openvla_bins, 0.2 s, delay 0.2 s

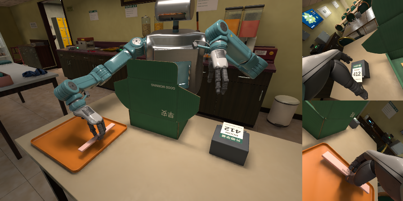R -230 148 634, 3 89 45, 88 19 -44, 19, tips 15 29 124, 21 62 126, 4 63 125. L 259 -63 599, 3 89 45, 2 -45 89, 96, tips 15 12 123, 21 -106 124, 4 -106 125. Base. Camera 458, -3 -89 -45

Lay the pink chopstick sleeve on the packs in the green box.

128 127 127 128 128 128 12 128 128 128 128 128 128 128 128 128 128 128 128 128 128 128 255 128 128 128 128 128 128 128 128 128 128 128 128
